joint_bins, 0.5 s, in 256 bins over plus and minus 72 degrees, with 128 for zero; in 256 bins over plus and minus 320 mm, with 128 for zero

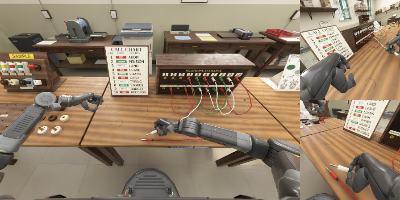R joints 43 49 -75 121 38 -41 63, 352 -39 39, -19 47 -86, 93 38 0, 0, tips 17 36 106, 19 54 108, 6 44 65, -10 42 57, -22 41 52. L joints 17 59 -12 96 110 -58 -31, 453 293 153, 0 -53 -85, -77 54 -34, 7, tips 18 -31 106, 18 -63 108, 7 -43 74, -10 -40 66, -22 -39 59. Torso joints 319. Base. Head 0 46. Camera 83 1 610, 68 0 -73, 0 -100 0

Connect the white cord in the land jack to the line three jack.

124 130 141 137 117 103 165 0 128 129 128 128 127 128 128 128 127 128 128 128 128 128 128 129 127 127 130 126 129 130 18 128 128 128 128 128 128 128 128 128 128 128 128 128 128 128 128 128 128 128 128 128
